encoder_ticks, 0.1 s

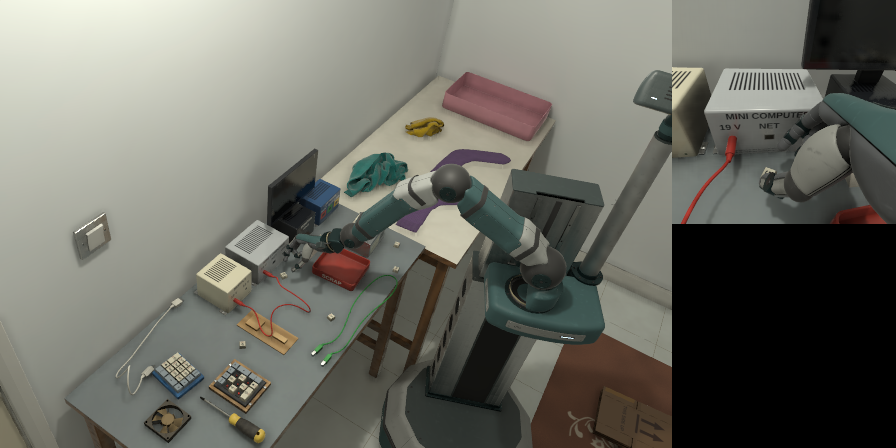R joints 100 52 95 -17 51, -20 -685 64, 40 -44 -80, -75 -67 0, 19, tips 15 23 124, 15 71 126, 6 43 74. Torso joints 617. Base. Camera 1206 -474 1388, -74 -5 -68, -16 98 10
3182,2641,3126,1855,2632,19,15,23,124,15,71,126,6,43,74,617,0,0,2048

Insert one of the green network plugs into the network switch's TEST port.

3182,2651,3118,1853,2632,19,15,22,124,15,71,126,6,43,74,617,0,0,2048
